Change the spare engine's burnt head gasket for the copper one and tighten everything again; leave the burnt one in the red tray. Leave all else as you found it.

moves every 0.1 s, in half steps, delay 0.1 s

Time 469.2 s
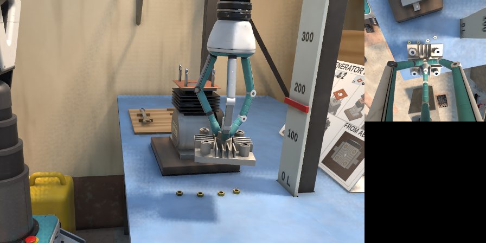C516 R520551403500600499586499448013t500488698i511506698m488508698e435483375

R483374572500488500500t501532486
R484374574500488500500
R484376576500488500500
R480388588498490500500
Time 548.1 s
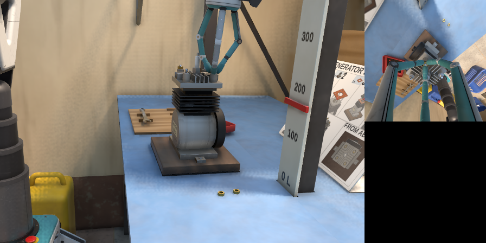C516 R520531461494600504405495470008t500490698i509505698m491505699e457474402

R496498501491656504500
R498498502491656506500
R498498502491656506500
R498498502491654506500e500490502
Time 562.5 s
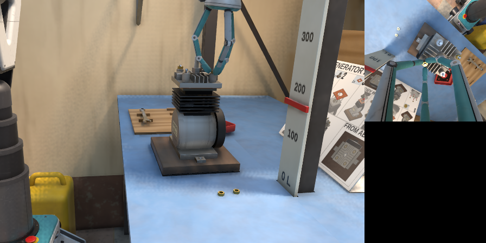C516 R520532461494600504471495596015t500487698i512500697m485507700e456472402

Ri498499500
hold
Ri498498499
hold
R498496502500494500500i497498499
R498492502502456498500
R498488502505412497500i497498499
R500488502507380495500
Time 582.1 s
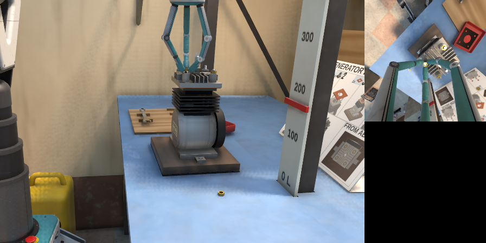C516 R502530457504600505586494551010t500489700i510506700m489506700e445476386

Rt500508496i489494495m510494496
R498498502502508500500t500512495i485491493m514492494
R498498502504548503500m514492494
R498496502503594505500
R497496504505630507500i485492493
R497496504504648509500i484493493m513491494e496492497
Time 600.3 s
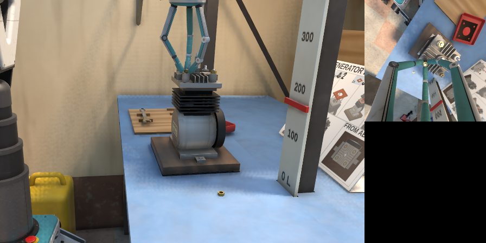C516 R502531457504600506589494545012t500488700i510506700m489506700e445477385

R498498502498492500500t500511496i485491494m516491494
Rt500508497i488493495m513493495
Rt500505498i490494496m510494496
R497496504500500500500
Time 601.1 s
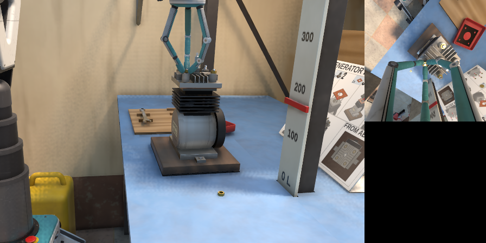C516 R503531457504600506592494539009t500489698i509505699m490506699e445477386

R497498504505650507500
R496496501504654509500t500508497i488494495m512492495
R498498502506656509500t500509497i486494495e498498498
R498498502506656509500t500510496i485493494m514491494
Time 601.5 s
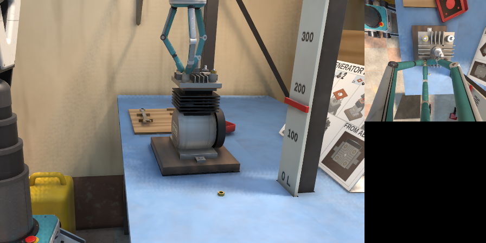C516 R503531457504600505592499460009t500489698i509505699m490506699e445476386

R496496501507656507500t500510497
R495496503504654509500
R495496503504654509500e496494497
R495498503504656509500
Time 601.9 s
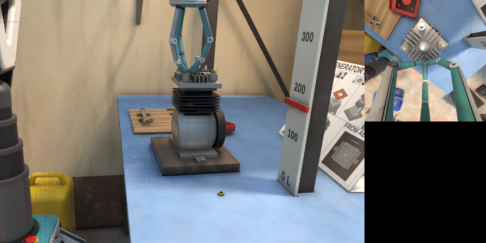C516 R503531457504600506529504404008t500489698i509505699m491505699e445476385

R495498503507656507500
R495498503507656507500
R495498503506656509500
R497498504506656509500e496492497
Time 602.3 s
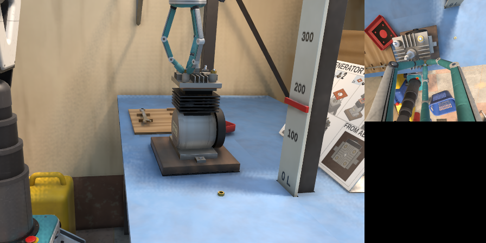C516 R503532457504600506445507417008t500489698i509505699m491505699e444475385

R497496504504656509500
R497496504504654509500
R497498504504654509500
R497498504506656509500
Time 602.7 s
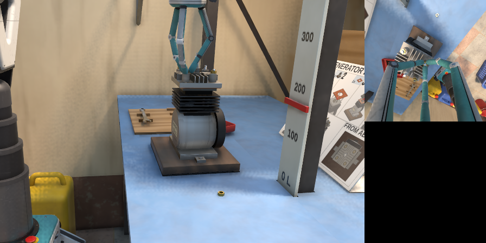C516 R503532457504600505401504489008t500489699i509505699m491505699e444473385

R497498504507656507500
R497498504505656507500e495496495
R497498504504656509500
R497498504504656509500
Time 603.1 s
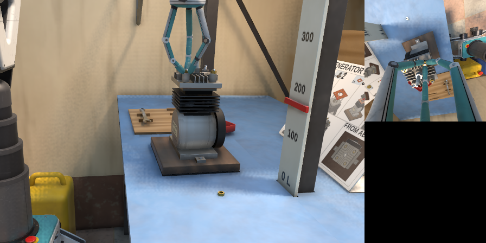C516 R503532457504600506427499569008t500489699i509504699m491505699e444473385

R497498504505630507500t500505498i493497497m507496497
R498498502503582505500t500501500i500500501m501500500
Rt500499500i501500500m499501500
Rt500499500i501501500m499501500
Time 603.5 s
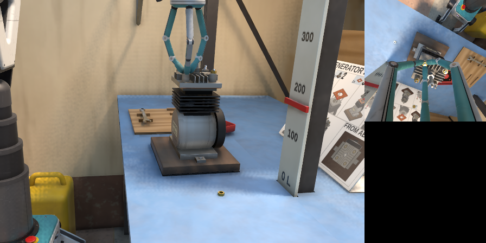C516 R502532457504600505493495600009t500488699i509505699m490505699e444472385

R498498502500504500500t500498500i501501500m499501500
Ri501501500
hold
Ri501501500m499500500
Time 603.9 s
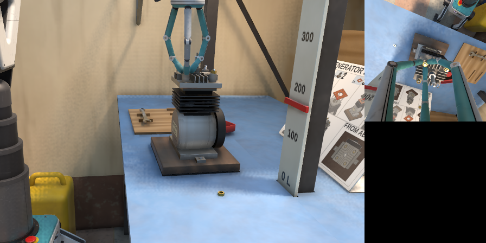C516 R503532457504600505499495600014t500486699i511506699m489506699e444472385

R498494502500474498500t500499500i502501500m498501500
R498490502499428496500i502501500e498500498
R498488502495384493500i501501500e500498500
R498490502494360491500t500499500i501501500e500500500
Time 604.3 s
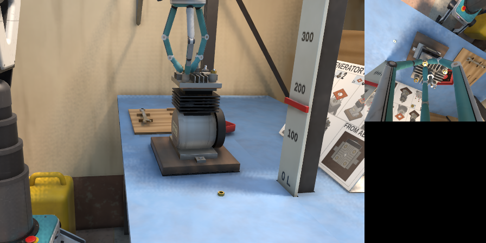C516 R503531457504600506478495597017t500485699i513507699m487507699e444472385

R495494503494350491500e498504498
R495496503494346491500m498504501
R497498504494344491500
R498498502494344491500
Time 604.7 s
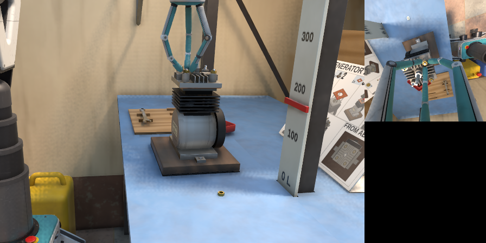C516 R502530457504600506413501549019t500484699i514508699m486508699e444472385

R498498502494344491500
R498496502494344491500e498502498
R498496502494344491500
R498498502494346491500
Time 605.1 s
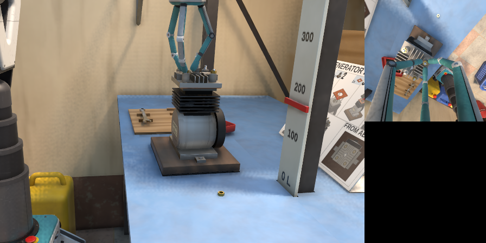C516 R502530457504600506407506464019t500484699i514508699m486508699e444474385

R498498502494346491500
R498498502494344491500
R498498502494344491500
R497496504494344491500e498504498
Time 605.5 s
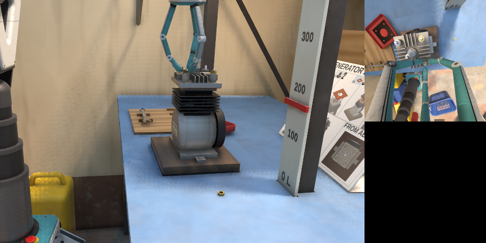C516 R503530457504600505467506406019t500484699i514508699m486508699e444474385

R497496504493344493500
R498496502493344493500
R498498502495346493500
R498498502496346491500
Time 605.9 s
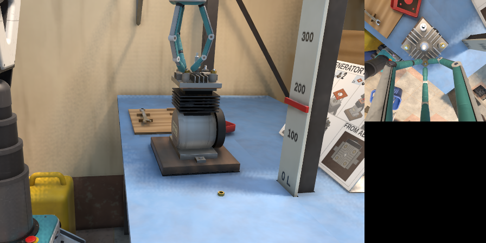C516 R502530457504600505552503414019t500484699i514508699m486508699e445475386

R498498502496346491500e497506495
R498498502494344491500
R498500502494344491500t500504500i496498500m504498500
R498504502494344491500
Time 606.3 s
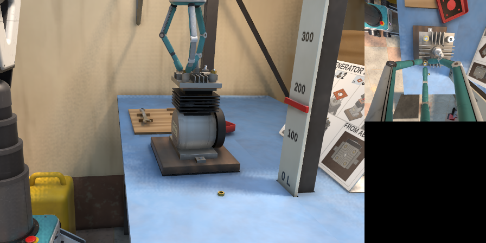C516 R503530457504600506599497484019t500484699i513508699m486508700e445476386

R497506504495370493500i498497501m504498500
R497504504497416495500t500499500i500499500m501499499e498504498
Rt500504498i494496497m507496497
Rt500509497i488493495m513493495
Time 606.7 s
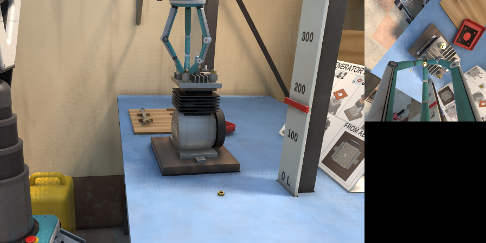C516 R503531457504600506587494548012t500487699i510506700m489506699e445477386

Rt500510497i488493495m513493495
hold
R498496502500508500500i488493495m513492495
R498496502502548502500
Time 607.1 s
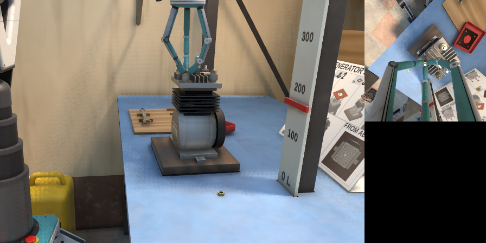C516 R503532457504600506586494551009t500489698i509505699m490506699e445477386

R498496502503596505500i487493495
R497498504505632507500t500509497
R495498503504648509500e495494495
R495498503504654509500i486493494m514491494
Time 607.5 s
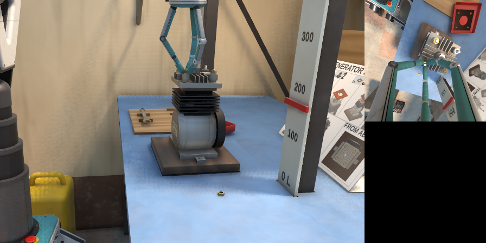C516 R503532457504600506600496502008t500489698i509505699m491506699e445477385

R498496502504656509500
R498496502506656509500
R496496501507656507500
R496498501507656507500
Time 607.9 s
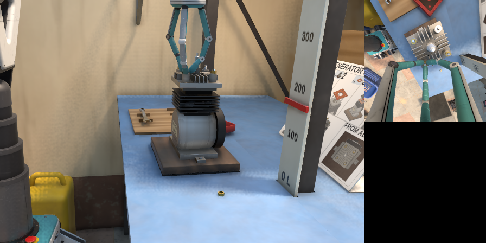C516 R503532457503600506566502425008t500489698i509505699m491506699e445476386

R495498503504656509500e495494495
R497498504506656509500
R497498504506656509500
R497498504506656509500i485494494m512490495
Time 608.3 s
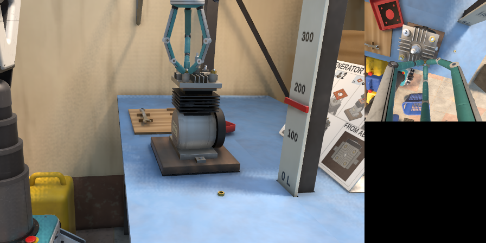C516 R503532457504600506485506401008t500489698i510505699m492506698e445475385

R497498504504656509500
R497498504504656509500e495496495
R497498504504656509500
R497496504505656507500
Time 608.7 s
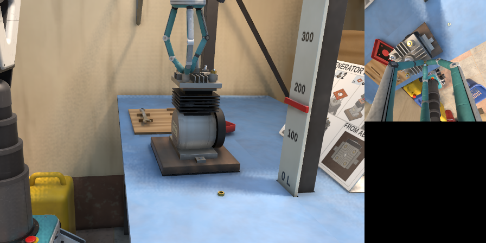C516 R503532457503600506414506449008t500489698i509505699m491505699e445475385

R497498504505656507500
R497498504505656507500e495494495
R497496504506656509500
R497496504506656509500m514492494
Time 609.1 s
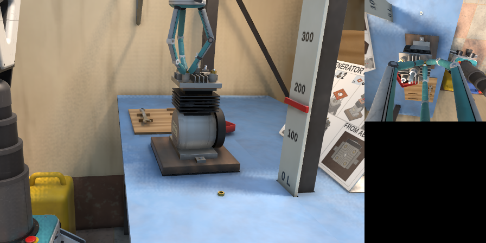C516 R502532457504600505406502533008t500489698i509505699m491505699e444474385

R498498502506648509500t500507498i489495496m510494496
R497498504503608505500t500503499i496499499m504498499
R497498504502562502500t500499500i500501500m499500500
Rt500499500i501501500
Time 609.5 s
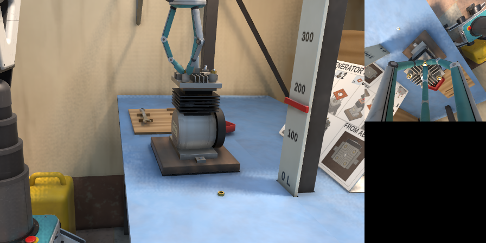C516 R502532457504600506453497588010t500488699i510505699m491506699e444473385

R498498502t500499500i502502500m497500500
hold
hold
hold
Rt500500499m498500499
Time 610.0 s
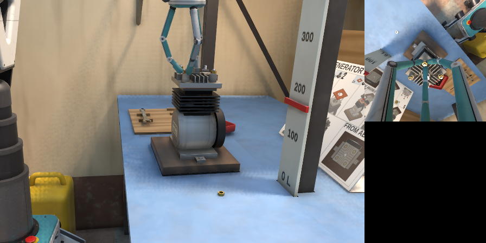C516 R502532457504600506458496591013t500486699i512507699m490506699e444473385

R500496502m497500499
R500484502
R499466504
R499432504500498500500t500501500m497500500
R501412496498490500500m500500501
R514426470498468500500t500499501i501501500m500501501
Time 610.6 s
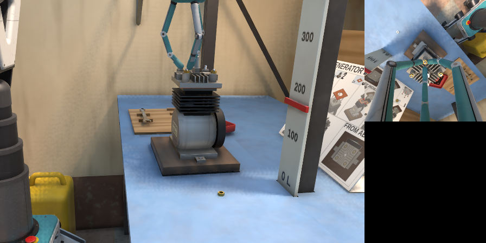C516 R503528457504600506458496591015t500486698i512507699m487506698e444471386

R529464442496442499500e488490490
R538526426494424499500t500498501m500501500
R541576420494416499500i501501500
R538612424494412497500m499501500
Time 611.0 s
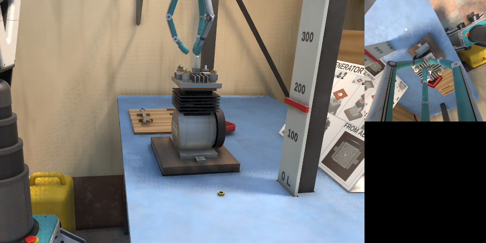C516 R506520450503600505437498577017t500485699i513507699m487507699e443469385

R538626428494412497500
R537630430494410497500
R535630431494410497500
R535630431494410499500
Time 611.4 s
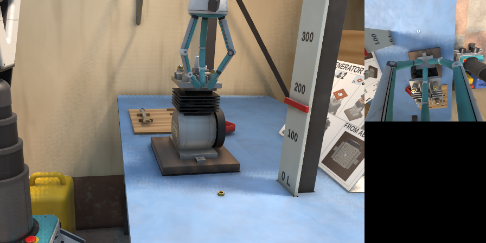C516 R513539437501600503408500538018t500485699i513508699m486508699e441477382

R535630431496412499500
R535630431496412499500
R535630433496412499500e507544507
R532626439496416499500
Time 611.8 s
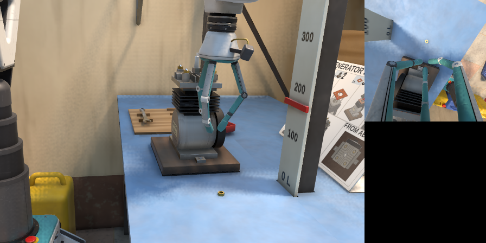C516 R519561426499600502401500489019t500485699i513508699m486508699e441485381

R526614448498426500500
R516590466498448498500
R508562481
R501534494
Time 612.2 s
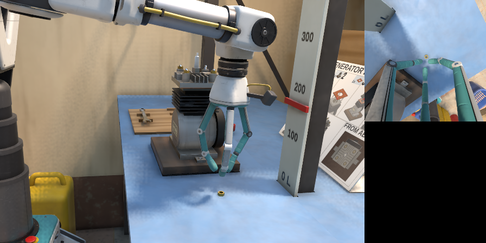C516 R524581417498600500414499449019t500485699i513508699m486508699e443492383

hold
R498504502
hold
R498498502500500500500
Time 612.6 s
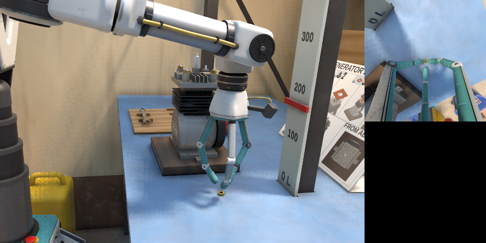C516 R524586415500600500416500445019t500485699i513508699m486508699e443494384

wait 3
R498496502
hold
hold
R498498502500502500500
R498502502500508500500
R498506502500514500500
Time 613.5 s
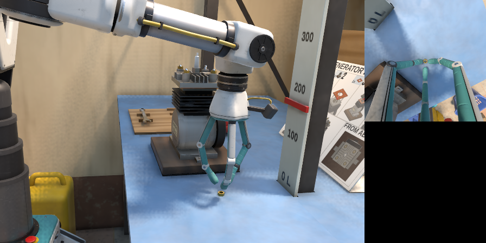C516 R525586415499600500416500445019t500485699i513508699m486508699e443494384

R498508502500516500500
R496508501500518498500
R496510501500516498500
R496510501498514498500
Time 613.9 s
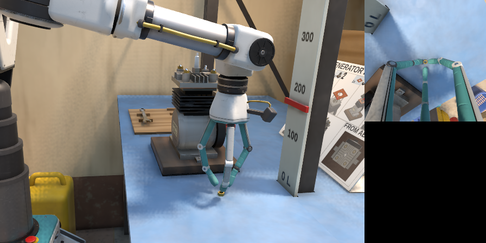C516 R525587416499600500412500452019t500485699i513508699m486508699e443494384

R498510502
R498508502
R498506502500502500500
R498504502
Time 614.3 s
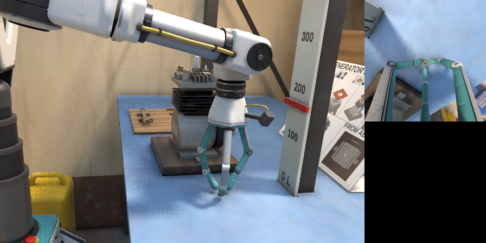C516 R524589415500600500409500458019t500485699i513508699m486508699e443495384

R498502502
R498502502
hold
R498502502
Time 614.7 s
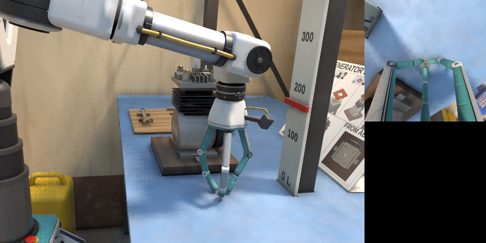C516 R524590415500600500409500458019t500485699i513508699m486508699e443496384

hold
R498502502
hold
R498502502
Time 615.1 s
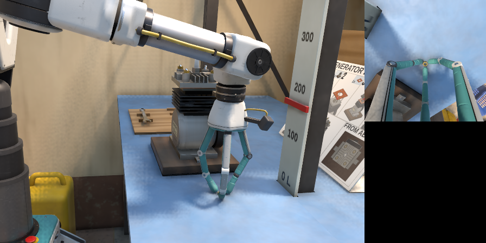C516 R524591415500600500409500458019t500485699i513508699m486508699e443496384

hold
R498502502
Ri500500501
R498498502t500504501i497498501m503498501
hold
R498498502t500505500i496497500m504498500
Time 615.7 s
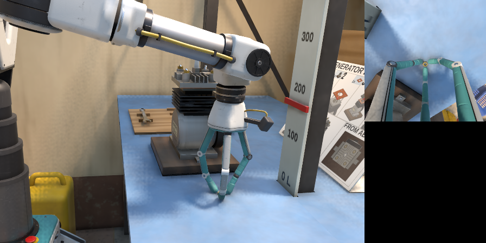C516 R524591415500600500409500458018t500485699i513508699m486508699e443496384

hold
Rt500504499i497498499m504498499
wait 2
R498494502t500502499
R498490502
